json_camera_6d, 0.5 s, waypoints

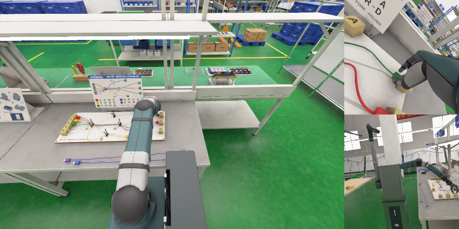R -134 -8 1168, 1 69 73, 0 -73 69, 11, tips 19 30 123, 16 68 126, 6 44 63. Base. Head -92 46. Camera 1709, 0 -70 -72
{"arm": {"position": [-0.134, -0.008, 1.168], "rotation": [-1.000, 0.006, 0.004, -0.001, -0.725, 0.689], "gripper": 0.011, "thumb": [0.019, 0.030, 0.123], "index": [0.016, 0.068, 0.126], "middle": [0.006, 0.044, 0.063]}, "base": [0.000, 0.000, 0.000], "head": [-1.600, 0.798]}

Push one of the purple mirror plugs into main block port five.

{"arm": {"position": [-0.134, -0.043, 1.089], "rotation": [-1.000, -0.001, 0.018, 0.013, -0.722, 0.691], "gripper": 0.013, "thumb": [0.016, 0.027, 0.124], "index": [0.015, 0.067, 0.126], "middle": [0.006, 0.044, 0.072]}, "base": [0.000, 0.000, 0.001], "head": [-1.598, 0.798]}
